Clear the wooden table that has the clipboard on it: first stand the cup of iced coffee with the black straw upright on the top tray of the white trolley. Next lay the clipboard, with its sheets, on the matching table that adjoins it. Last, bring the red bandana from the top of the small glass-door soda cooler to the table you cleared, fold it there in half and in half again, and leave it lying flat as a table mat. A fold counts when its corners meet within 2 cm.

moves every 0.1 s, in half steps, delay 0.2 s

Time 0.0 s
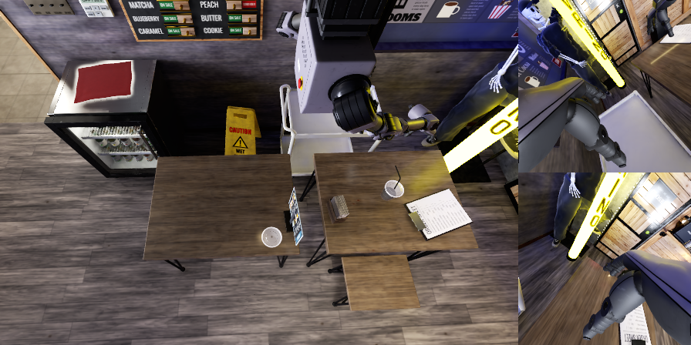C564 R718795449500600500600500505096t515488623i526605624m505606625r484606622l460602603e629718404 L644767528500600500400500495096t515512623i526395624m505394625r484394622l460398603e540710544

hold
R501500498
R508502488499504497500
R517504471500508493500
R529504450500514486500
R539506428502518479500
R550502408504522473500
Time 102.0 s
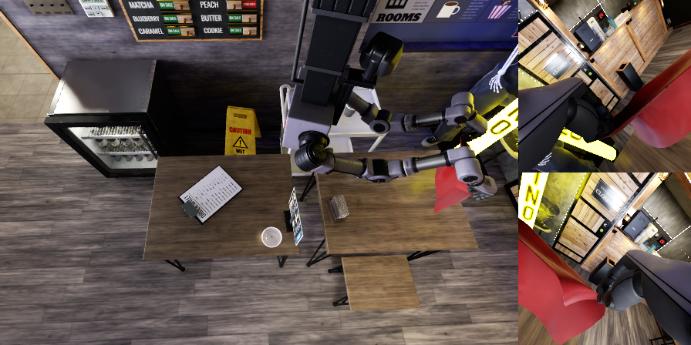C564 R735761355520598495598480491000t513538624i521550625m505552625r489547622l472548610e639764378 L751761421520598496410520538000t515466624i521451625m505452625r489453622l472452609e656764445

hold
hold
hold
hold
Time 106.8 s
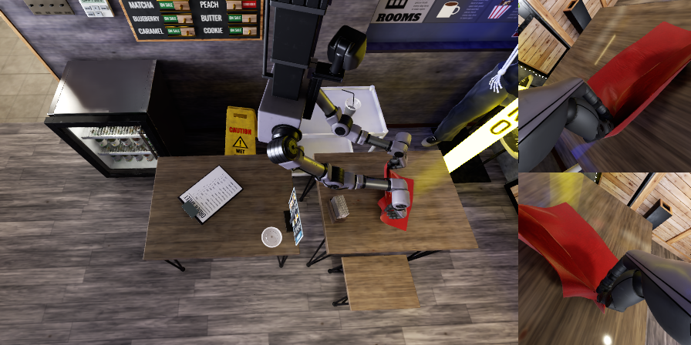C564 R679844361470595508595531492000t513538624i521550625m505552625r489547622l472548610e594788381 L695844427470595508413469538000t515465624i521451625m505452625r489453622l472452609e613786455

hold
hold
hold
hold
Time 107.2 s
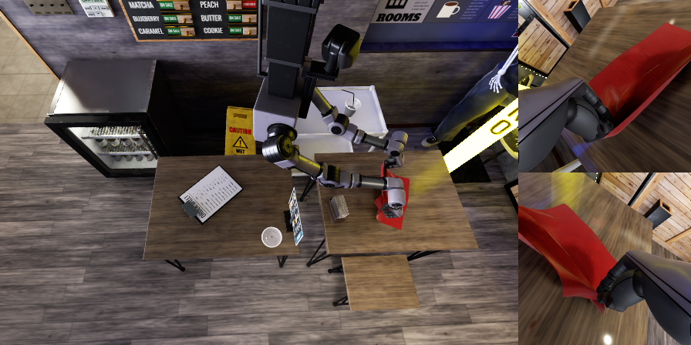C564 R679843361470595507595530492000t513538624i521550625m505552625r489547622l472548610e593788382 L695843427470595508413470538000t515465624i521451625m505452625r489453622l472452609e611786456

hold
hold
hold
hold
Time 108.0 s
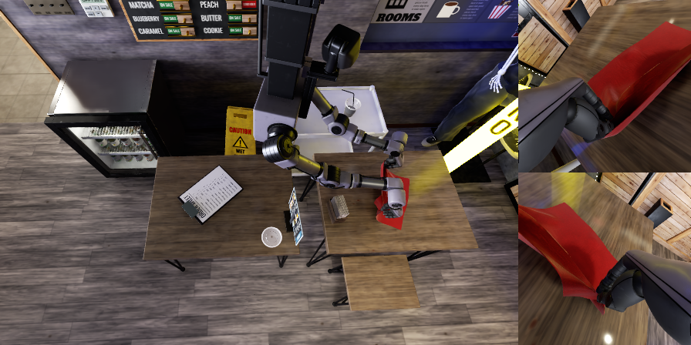C564 R677845361468595508594532492000t513538624i521550625m505552625r489547622l472548610e593789382 L694845427469595508413468538000t515465624i521451625m505452625r489453622l472452609e611786455

R477536492502500508500 L478534493503500509500
R478534493502500508500 L477534494503500509500
R482528495502500508500 L480528494502500508500
R486522495501500506500 L486522495501500506500
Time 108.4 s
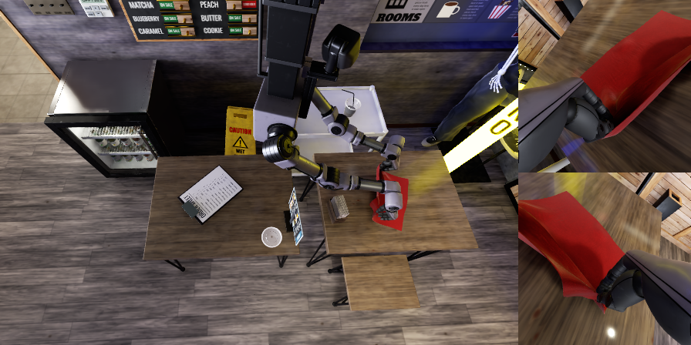C564 R673852360463593509592538493000t513538624i521550625m505552625r489547622l472548610e592789380 L689852426463592510415462537000t515465624i521451625m505452625r489453622l472452609e611785455

R492510497501500503500 L494510498501500503500
hold
R500500500
hold
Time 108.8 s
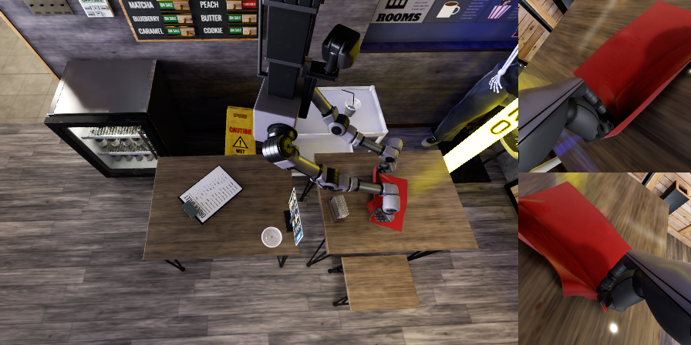C564 R671855360460591510591540493000t513538624i521550625m505552625r489547622l472548610e592790379 L687855425461591510416460537000t515465624i521451625m505452625r489453622l472452609e611785454

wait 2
B498504496
B491514487
B483527475
B477536467
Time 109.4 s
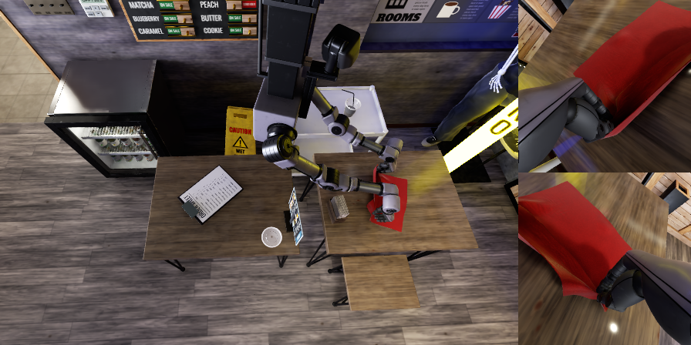C564 R669854359461591510591540492000t513538624i521550625m505552625r489547622l472548610e590789381 L687854424461591510417460538000t515465624i521451625m505452625r489453622l472452609e611785456

B478535467
B483526475
B492512489
hold
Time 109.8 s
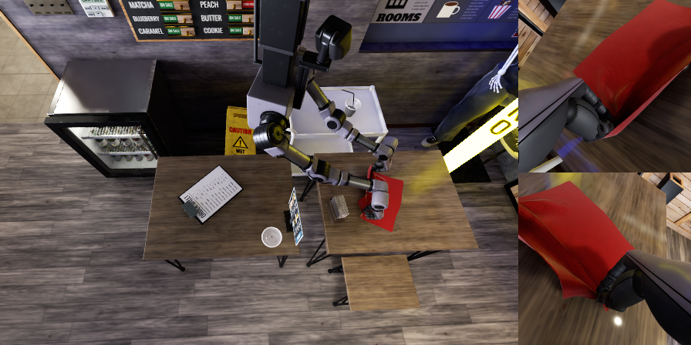C564 R656855364462591514590540484000t513538624i521550625m505552625r489547622l472548610e580790391 L679855428462591514420460545000t515465624i521451625m505452625r489453622l472452609e607785464

hold
hold
hold
hold
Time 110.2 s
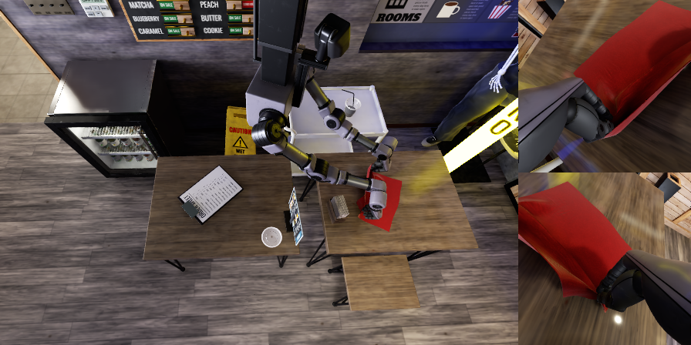C564 R656855363462591514590540484000t513538624i521550625m505552625r489547622l472548610e580789391 L679855427462591514421460545000t515465624i521451625m505452625r489453622l472452609e607785464

hold
hold
R502504504 L502504504
R504510508499500497500 L504510508499500497500
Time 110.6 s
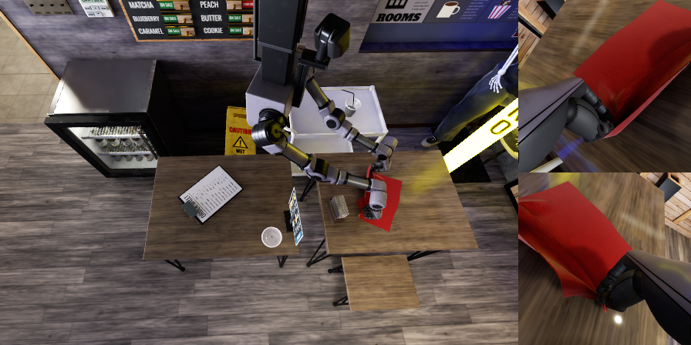C564 R656855363462591514590540484000t513538624i521550625m505552625r489547622l472548610e580789391 L679855427462591514421460545000t515465624i521451625m505452625r489453622l472452609e607785464

R508514513499500494500 L508514513499500494500
R509514518497500493500 L511514519497500493500
R514514526497500491500 L514514526497500491500
R516510533496500488500 L516510533496500488500
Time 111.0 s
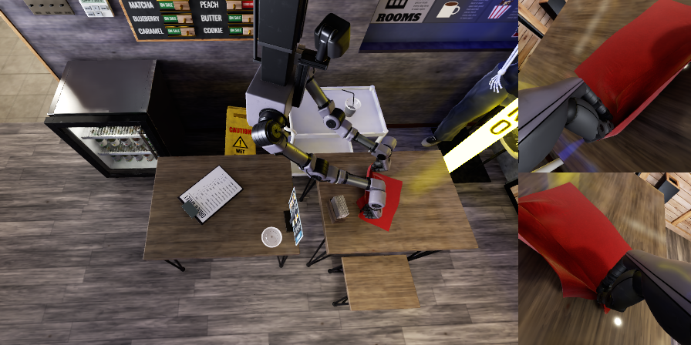C564 R658857366464593513591537483000t513538624i521550625m505552625r489547622l472548610e580790393 L681857429464593513419463546000t515465624i521451625m505452625r489453622l472452609e607787466

R518508534495500487500 L518508534495500487500
R519508532495500487500 L518510534495500487500
R520508528493500481500 L519508530493500481500
R518508524491500474500 L518506524491500474500
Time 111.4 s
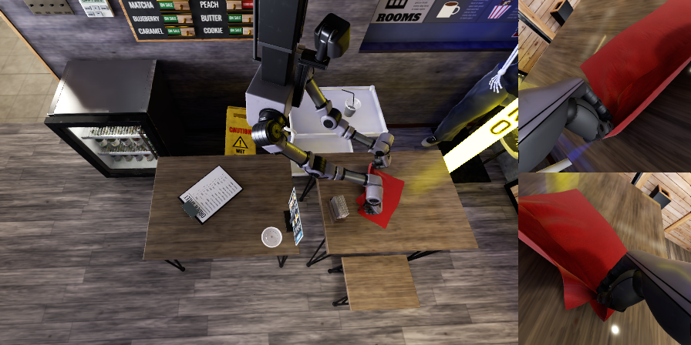C564 R662859372473596510594529482000t513538624i521550625m505552625r489547622l472548610e578793398 L685859436473596510416471547000t515465624i521450625m505452625r489453622l472452609e604792470

R511508522490500472500 L514508522490500472500
R514508522490500472500 L514508522490500472500
R515506517491500474500 L517506518492500476500
R513504513493500481500 L513504513493500481500
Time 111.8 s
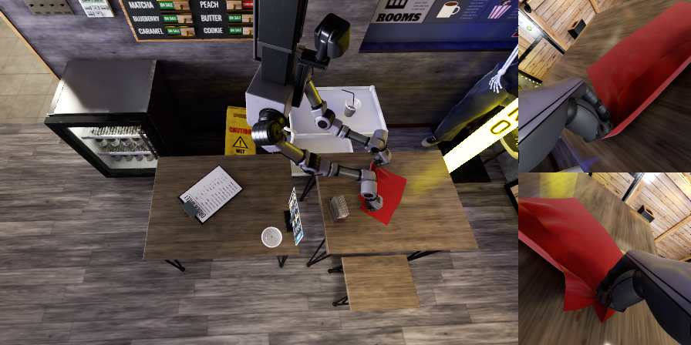C564 R666861377491600503598510481000t513538624i521550625m505552625r489547622l472548610e572799405 L689861440491600503413491548000t515465624i521450625m505451626r489453622l472452609e597800475

R504502508497500491500
L501502503498500496500
L502500501
hold
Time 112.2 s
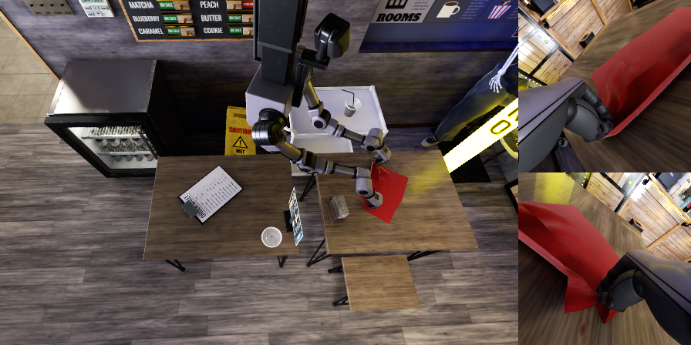C564 R668861378500600500598500481000t513538624i521550625m505552625r489547622l472548610e569801408 L691861442500600500412500548000t515465624i521450625m505451626r489453622l472452609e594803477

R500502500
hold
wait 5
R502480497499500497500 L504482498501500498500
R507458493499500494500 L506458494501500496500
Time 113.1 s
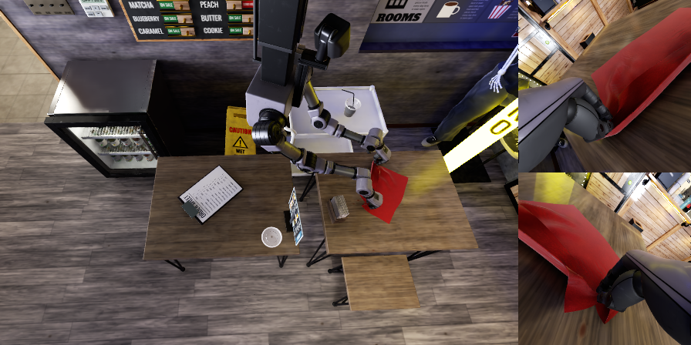C564 R668861378499600500598500481000t513538624i521550625m505552625r489547622l472548610e569800408 L691861442500600500412500548000t515465624i521450625m505452626r489453622l472452609e594803477

R512434489499500494500 L512432489499500494500
R517418485499500494500 L516418487499502494500
R521408483497500493500 L521408483497502493500
R523408480497500491500 L523406480498500492500
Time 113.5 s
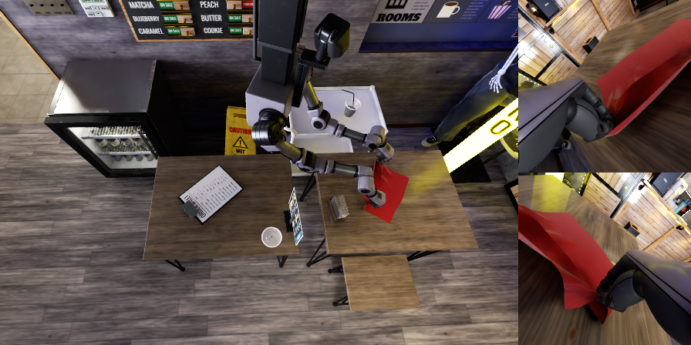C564 R670849376503600499598497481000t513538624i521550625m505552625r489547622l472548610e570800409 L693849440503600499413503548000t515465624i521450625m505452625r489453622l472452609e594802475

R527406477496500488500 L527406477498500489500
R531404472496500488500 L530404474496500488500
R533406472496500488500 L533406472495500487500
R536408471495500487500 L538408473495500487500
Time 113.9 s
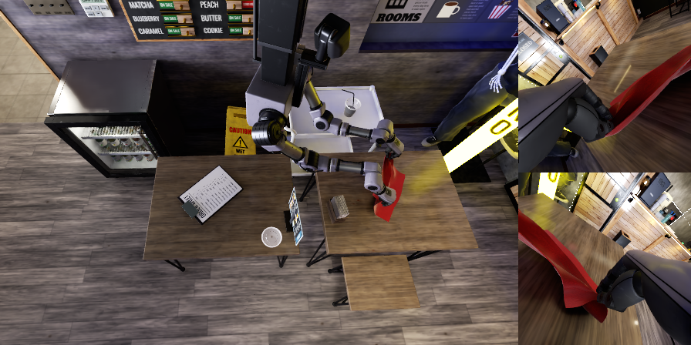C564 R676830372511599496598488481000t513538624i521550625m505552625r489547622l472548610e573797407 L699830435511599497413511548000t515465624i521450625m505452625r489453622l472452609e597798471

R543412471495500487500 L543412471495500487500
R551418472496500485500 L550420473496500485500
R558428472494500484500 L557428473494500484500
R561436474494500484500 L563436475494500484500
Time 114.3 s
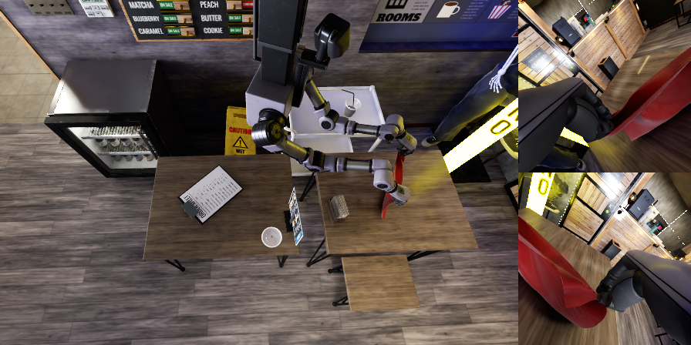C564 R685811366520598493596479482000t513538624i521550625m505552625r489547622l472548610e580790403 L708811429520598493415521548000t515465624i521450625m505452625r489453622l472452609e604790467

R566444474494500484500 L567442475494500484500
R566446474494500484500 L568448478494500484500
R555456479495500487500 L557458480495500487500
R543468486498500489500 L543468486496500488500
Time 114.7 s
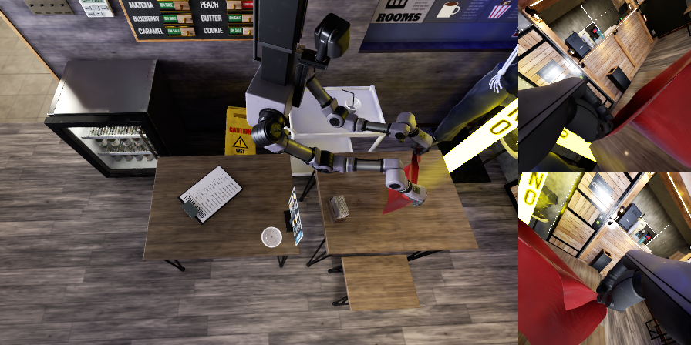C564 R698799360531594489593467483000t513538624i521550625m505552625r489547622l472548610e588780397 L721799424531595489418532547000t515465624i521450625m505452625r489453622l472452609e613780466

R523484494 L523482494
R507496497499500497500 L508496498
hold
hold
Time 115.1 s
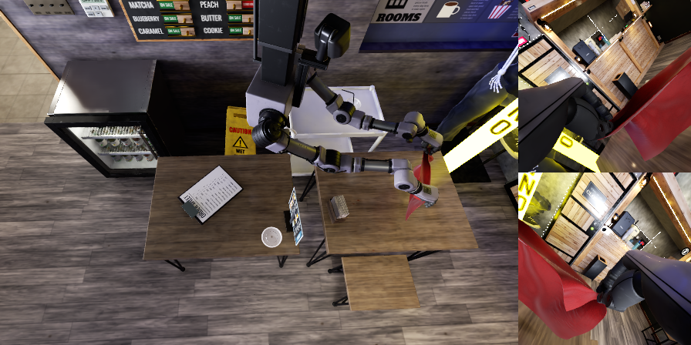C564 R704794358535593488591463483000t513538624i521550625m505552625r489547622l472548610e591774395 L727794421536593488419537546000t515465624i521450625m505452625r489453622l472452609e617774466

hold
B504499501
B514496504
B528492508
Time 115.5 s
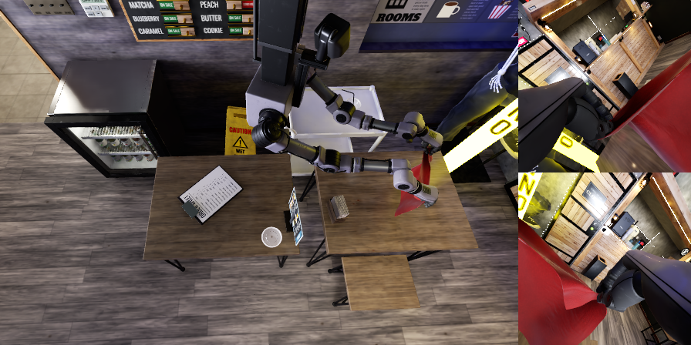C564 R704795358536593487591463483000t513538624i521550625m505552625r489547622l472548610e591774395 L727795422536593488419537546000t515465624i521450625m505452625r489453622l472452609e617774465

B542488512
B553486515
R504496498 B558484517
B558484517
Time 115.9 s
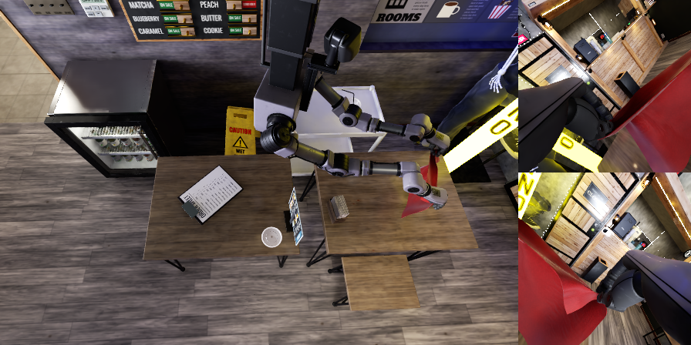C564 R720795354536593488592463486000t513538624i521550625m505552625r489547622l472548610e606774388 L741795418536593489418537543000t515465624i521450625m505452625r489453622l472452609e630774459

B555485516
B547487514
B533491510
B518495506
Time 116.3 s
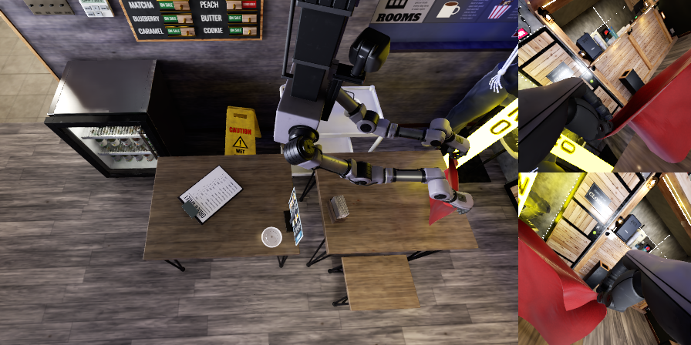C564 R745794350537592490592462491000t513538624i521550625m505552625r489547622l472548610e629774378 L763794415537593490416537540000t515465624i521450625m505452625r489453622l472452609e649774451

hold
hold
hold
hold
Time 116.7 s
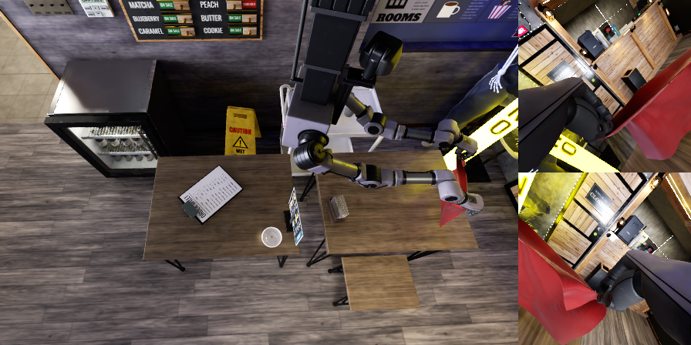C564 R749795350536593491592463491000t513538624i521550625m505552625r489547622l472548610e633774376 L766795415536593491416537539000t515465624i521450625m505452625r489453622l472452609e653774449

hold
hold
hold
hold
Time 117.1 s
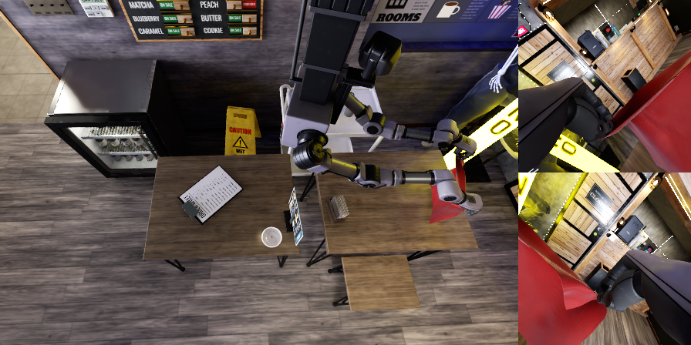C564 R749795350537593491592463491000t513538624i521550625m505552625r489547622l472548610e633774376 L766795415536593491416537539000t515465624i521450625m505452625r489453622l472452609e652774449

hold
hold
hold
hold
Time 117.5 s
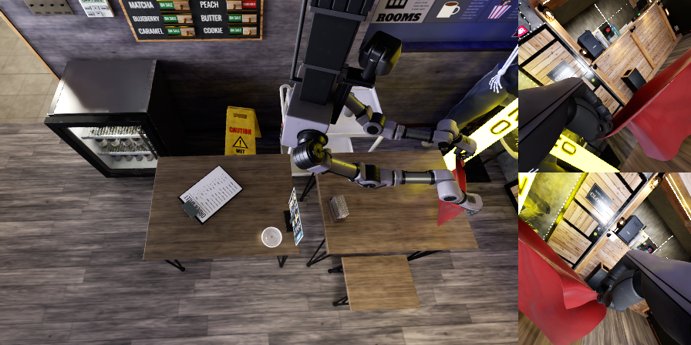C564 R749795350537593491592463491000t513538624i521550625m505552625r489547622l472548610e633774376 L766795415536593491416537539000t515465624i521450625m505452625r489453622l472452609e652774449

hold
hold
hold
hold
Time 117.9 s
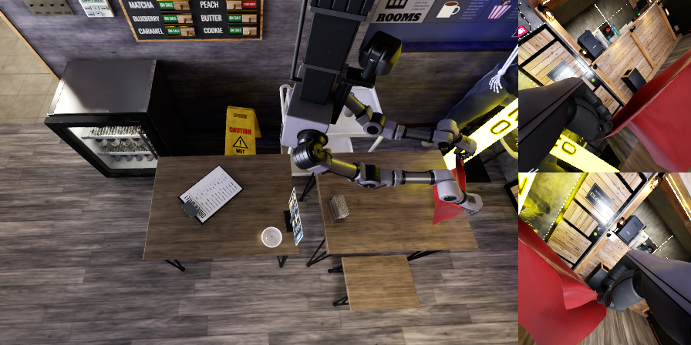C564 R749795350537593491592463491000t513538624i521550625m505552625r489547622l472548610e633774376 L766795415536593491416537539000t515465624i521450625m505452625r489453622l472452609e652774449

hold
hold
hold
R503514499 L503514499
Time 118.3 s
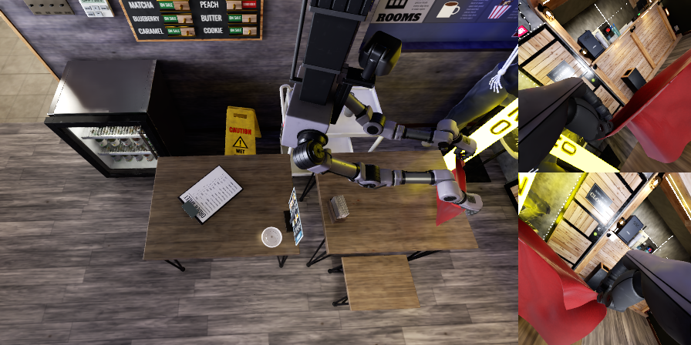C564 R749795350537593491592463491000t513538624i521550625m505552625r489547622l472548610e633774376 L766795415536593491416537539000t515465624i521450625m505452625r489453622l472452609e652774449

R503530499499500497500 L503530499499500497500
R501548498498500496500 L502548501498500496500
R494558501 L496558502
R482562505501500506500 L482562505501500506500
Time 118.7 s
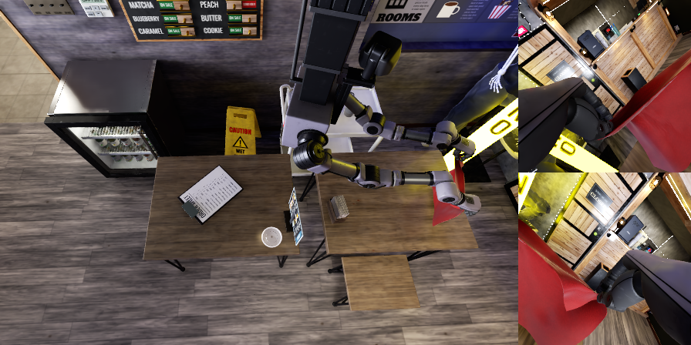C564 R750800349538592490592461492000t513538624i521550625m505552625r489547622l472548610e632776376 L767800415538592490416538539000t515465624i521450625m505452625r489453622l472452609e652776450

R468560508504500515500 L467560509504500515500
R457558510505500521500 L457560510505500521500
R453560512506500523500 L453560512504500522500
R452558514506500523500 L453558512504500522500
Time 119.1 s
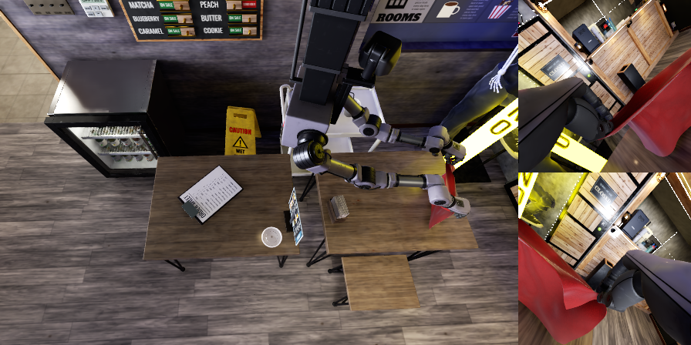C564 R744813351530595492595469491000t513538624i521550625m505552625r489547622l472548610e629781377 L761813416530595492413530539000t515465624i521450625m505452625r489453622l472452609e648781450

R453556512506500523500 L453558512506500523500
R453558512506500523500 L453556512506500523500
R454558510506500523500 L453558512506500523500
R455556513506500523500 L456554511506500523500
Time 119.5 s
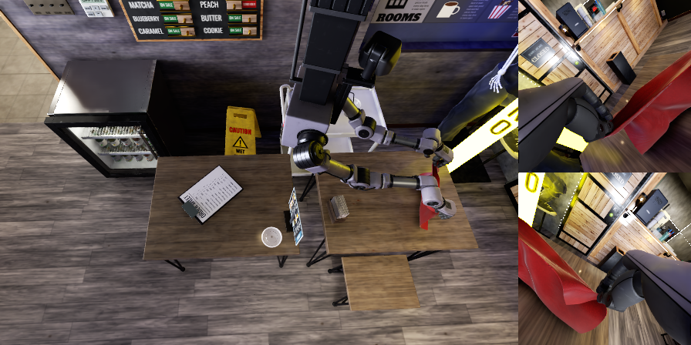C564 R733825354514599496598485490000t513538624i521550625m505552625r489547622l472548610e625786379 L751825419514599496410515540000t515465624i521450625m505452625r489453622l472452609e645786451

R456554511506500526500 L456556511506500526500
R456554511506500526500 L456554511508500527500
R454554510506500526500 L455554513508500527500
R454554510506500526500 L456552511506502526500
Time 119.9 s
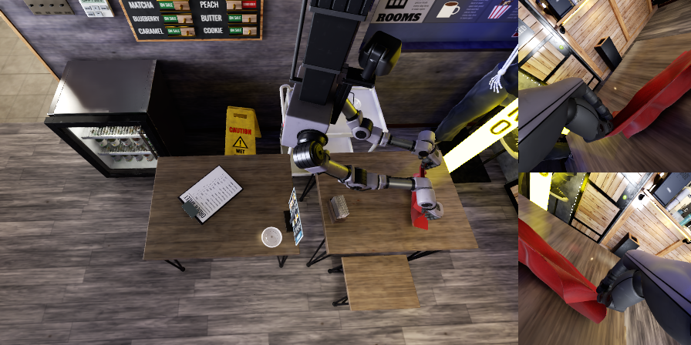C564 R724836357497600501599503489000t513538624i521550625m505552625r489547622l472548610e624788379 L741836422497600501408497540000t515465624i521450625m505452625r489453622l472452609e643788452

R456554511506500526500 L456554511506500526500
R463550509506500526500 L463552511508500524500
R471546507506500523500 L470548509507500522500
R483536503503500517500 L482536505503500517500
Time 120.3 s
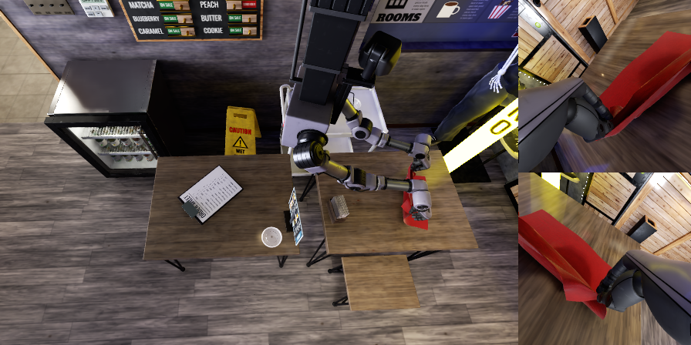C564 R714847359479598506597522490000t513538624i521550625m505552625r489547622l472548610e623789379 L731847424479598506411478540000t515465624i521450625m505452625r489453622l472452609e643789452

R489526502502500511500 L491526503502500511500
R494516501 L496514502
hold
L500500500500500500500
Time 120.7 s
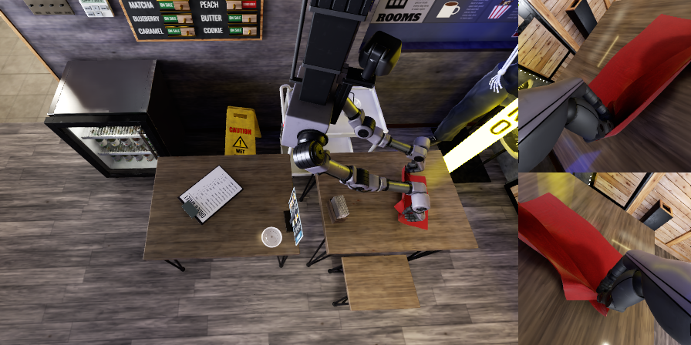C564 R711853360470595508595531491000t513538624i521550625m505552625r489547622l472548610e626786377 L728853425470595508413470539000t515465624i521450625m505452625r489453622l472452609e646786452

hold
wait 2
B498500500
B489500500
B473500500
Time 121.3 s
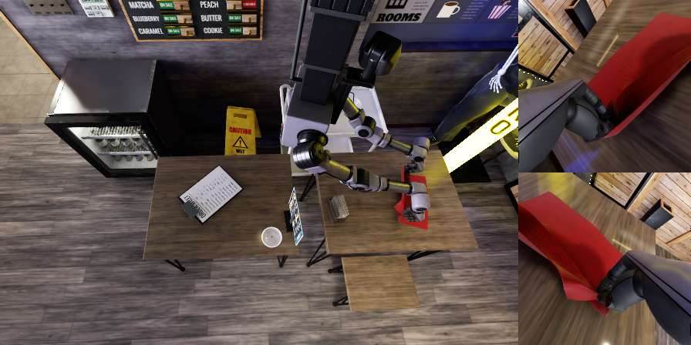C564 R711853360470595508595530491000t513538624i521550625m505552625r489547622l472548610e625786377 L728853425470595508413470539000t515465624i521450625m505452625r489453622l472452609e645786452

B458500500
B449500500
B450500500
B458500500
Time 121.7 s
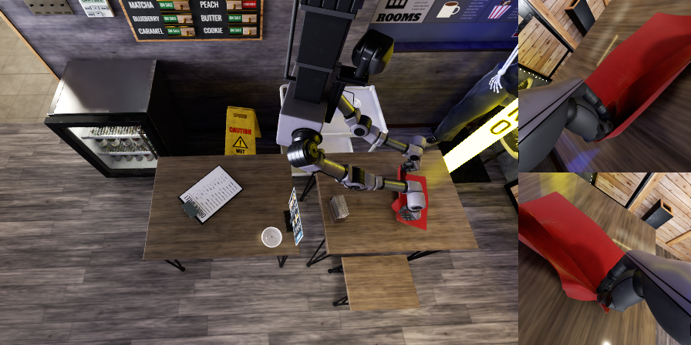C564 R700853363470595508595530491000t513538624i521550625m505552625r489547622l472548610e612786381 L717853428470595508413470539000t515465624i521450625m505452625r489453622l472452609e631786456

B475500500
hold
hold
hold
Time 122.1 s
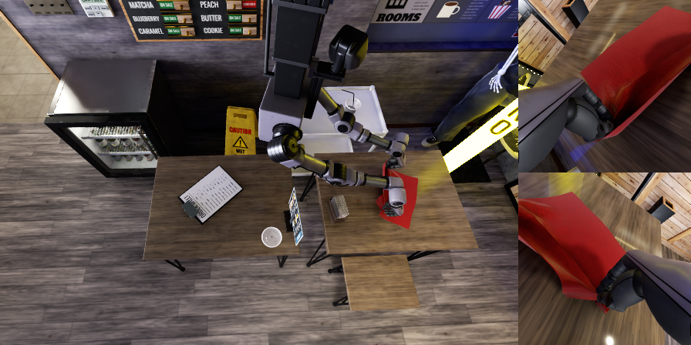C564 R684854367470595508595531491000t513538624i521550625m505552625r489547622l472548610e599786384 L701854432470595508413469539000t515465624i521450625m505452625r489453622l472452609e619786459

hold
hold
hold
hold
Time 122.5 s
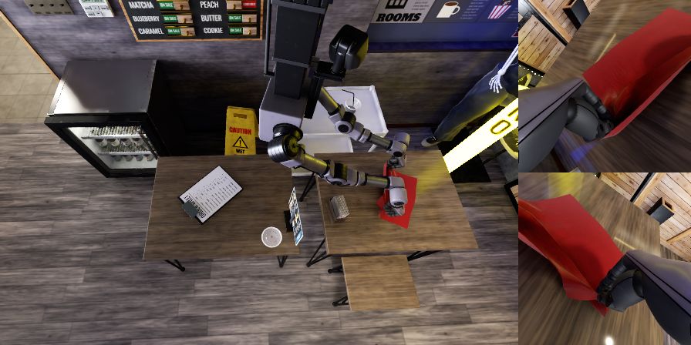C564 R685853367470595508595530491000t513538624i521550625m505552625r489547622l472548610e600786384 L703853432470595508413470539000t515465624i521450625m505452625r489453622l472452609e620786459

hold
hold
hold
L500500500
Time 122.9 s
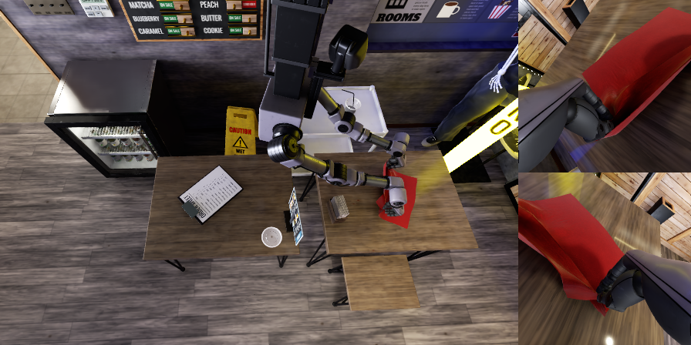C564 R685853367470595508595530491000t513538624i521550625m505552625r489547622l472548610e600786384 L703853432470595508413470539000t515465624i521450625m505452625r489453622l472452609e620786459

R497500501t505528487i499483492l500501500 L497500501t503473489i499517492l500499501
R488502504501500503500t504516493i500494497m500502499r499509502l498509502 L488502504501500503500t502484494i500506497m500498499r499491501l498491502
R474504506501500506500t502491500i502519502m500518501r498521502l496520502 L474504506501500506500t500508500i502483502m500484501r498479502l496479502
R459506511503500509500t502473501i503532501m500528501r497534500l494529500 L459506511503500509500t500525501i503468500m500464501r497466500l494470500
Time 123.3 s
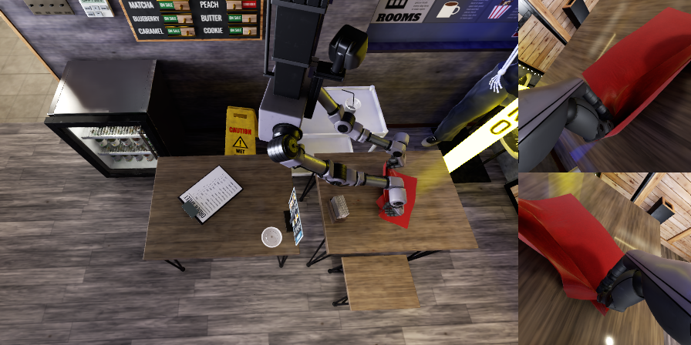C564 R685853367470595508595531491000t513538624i521550625m505553625r489549622l471551610e599787385 L702853432470595508413469539000t515464624i521449626m505451626r489451622l471449610e619787459

R448508513504500512500t501468501i503528500 L448508513504500512500t499530502i503473500m500471500
R445508513504500512500t500479500i502518498m500516499 L445508513503500514500t499520500i502481498m500482498
R451506512502500511500m500507499r499506499l498508499 L451506512502500511500t500507500m500494499r499494499l498493499
R456496511502500508500 L456496511t500501500
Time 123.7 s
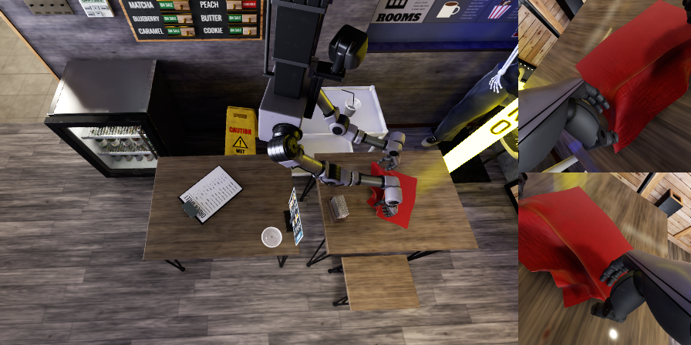C564 R675855369463593510592537491055t515511624i524581626m505581626r486582622l465579610e593794387 L692855435463592510416462538056t515489625i524419626m505418626r486418622l465420610e613794460

R467484509l499504499 L467482506i500499500m500499500
R491462503499500494500 L492460502498502496500
R518442495497500486500 L518442495496502488500
R540436491495500479500 L540436491496500481500
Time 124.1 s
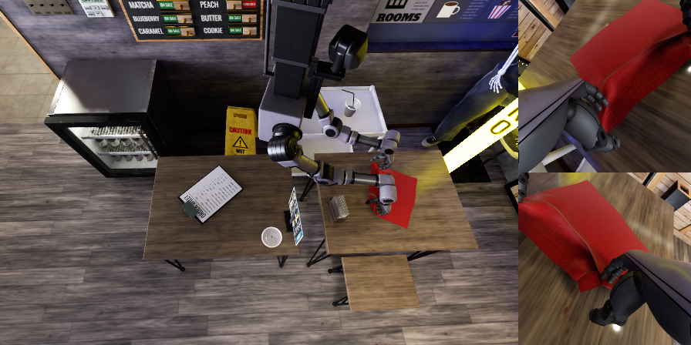C564 R668851371462592510592539491060t515509624i524584625m505584625r486584622l464584609e588798391 L685851436462592510416461539060t515491625i524415625m505416625r486415622l464416610e606798460

R549442488494500477500 L549442488494500477500
R558458486492500473500 L558458486493500471500
R564470483492500468500 L564470483492500468500
R561480485493500471500 L559480484493500471500
